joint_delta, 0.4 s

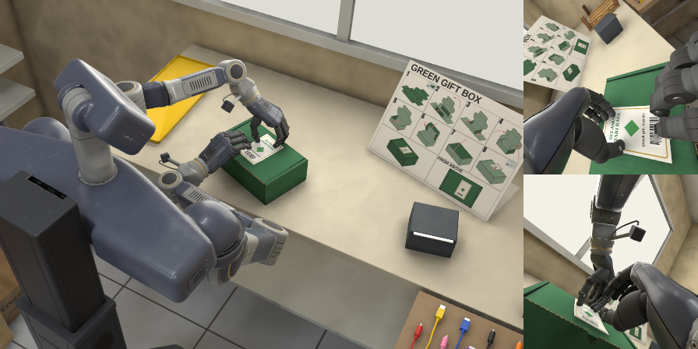R joints -9 47 -82 75 130 99 -87, 554 56 135, 83 -24 -50, 48 -13 87, 21, tips 15 29 124, 21 64 125, 4 64 125, -12 65 122, -28 67 110. L joints 9 82 -82 32 111 -67 -60, 653 24 97, 0 -1 -100, -24 97 -1, 41, tips 16 -17 124, 21 -73 124, 5 -75 124, -12 -77 122, -28 -79 109. Torso joints 512. Base. Camera -460 -661 1263, 60 38 -71, 55 -84 2

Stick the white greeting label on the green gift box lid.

R500501501498501497500501t500499500i500500500m500500500r500500500l500500500 L503497499506495502502501t500498500i500497501m500500501r500500500l500500500
